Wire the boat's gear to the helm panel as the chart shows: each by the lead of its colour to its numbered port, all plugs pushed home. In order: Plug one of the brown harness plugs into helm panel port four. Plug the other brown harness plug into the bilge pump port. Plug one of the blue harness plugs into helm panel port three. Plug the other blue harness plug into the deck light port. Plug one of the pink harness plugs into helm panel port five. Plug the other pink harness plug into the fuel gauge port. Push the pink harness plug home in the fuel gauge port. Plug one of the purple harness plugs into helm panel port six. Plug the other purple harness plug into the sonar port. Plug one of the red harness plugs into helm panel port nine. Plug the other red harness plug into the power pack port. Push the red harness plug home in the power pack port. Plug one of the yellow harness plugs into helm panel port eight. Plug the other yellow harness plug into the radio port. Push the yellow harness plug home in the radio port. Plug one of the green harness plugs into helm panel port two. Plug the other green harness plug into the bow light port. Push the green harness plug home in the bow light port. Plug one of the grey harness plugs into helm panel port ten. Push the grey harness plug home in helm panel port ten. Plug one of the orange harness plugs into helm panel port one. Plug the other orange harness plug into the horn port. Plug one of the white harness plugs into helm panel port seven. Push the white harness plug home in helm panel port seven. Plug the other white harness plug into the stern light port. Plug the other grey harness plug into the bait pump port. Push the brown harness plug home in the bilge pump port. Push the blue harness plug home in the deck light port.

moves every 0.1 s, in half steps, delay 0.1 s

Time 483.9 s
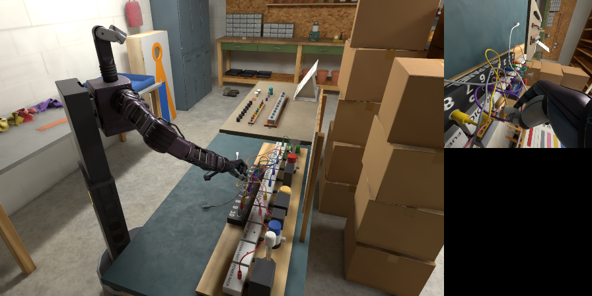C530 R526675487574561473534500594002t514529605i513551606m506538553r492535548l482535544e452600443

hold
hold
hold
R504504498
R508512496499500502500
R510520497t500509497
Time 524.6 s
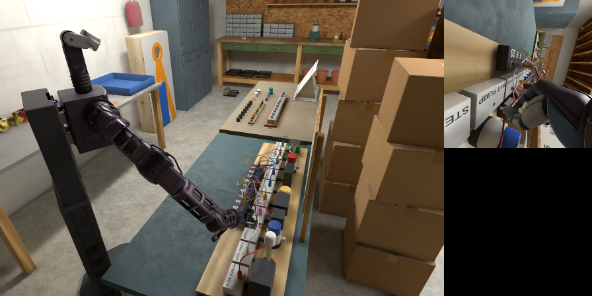C530 R529689435580560501499499600003t514528605i513550606m506538554r492536548l481534544e451613420

R495512504509500491500
R496512502506500492500e510520517
R498512503
R500510503
R499510502
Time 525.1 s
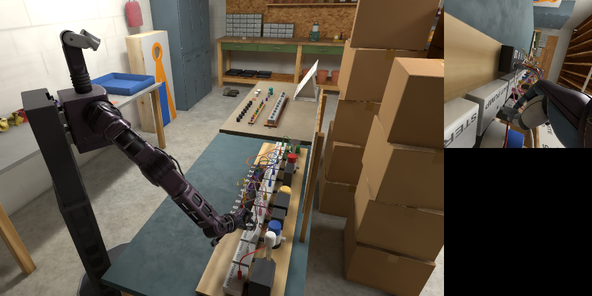C530 R528692435583555504499494600003t514528605i513550606m506538554r492536548l481534544e452617423

R497508500
hold
hold
Rt502510497i502489496
Rt502512496i502487495m500500499r499500499
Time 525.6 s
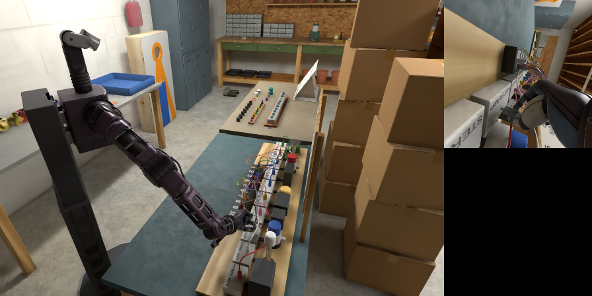C530 R528693435584555504499494600003t514528605i513550606m506538554r492536548l481534544e452618424

R499502502t502516495i503483494
R499506502t503523491i504476489
R497512500t504528487i506472485l501501500
R498514499
R500516497i505471484l500501499
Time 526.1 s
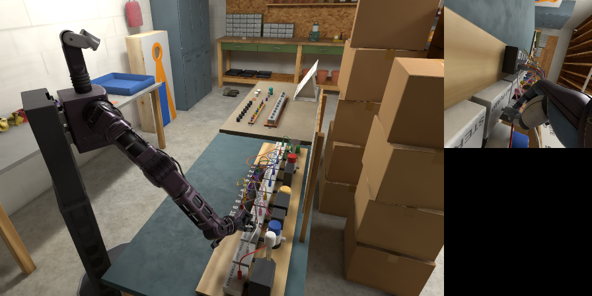C530 R528694435584555504499494600001t512530604i513549606m506538553r491536547l482535543e453620425

R500518497t506527488i506472485
R500518497
R502516497
R501514498
R501514498
